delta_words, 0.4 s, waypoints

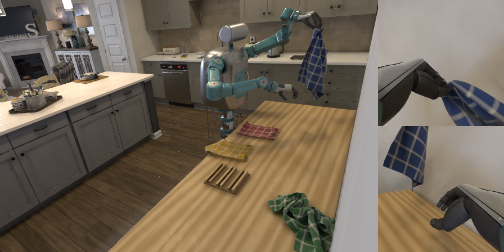R 564 538 1406, 47 85 25, 86 -38 -34, 34, tips 15 22 124, 21 71 125, 4 72 125. L 767 167 1564, 56 73 -39, -35 63 69, 0, tips 15 -35 125, 21 -48 125, 4 -50 126. Base. Camera 1616, -5 43 90, 99 11 0

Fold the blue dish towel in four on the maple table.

R right 0 open 1t500499500i500500500m500500500 L left 9 up 48 away 3 tipnear 1 cw 1 tipright 3t502476491i498513495m500506496
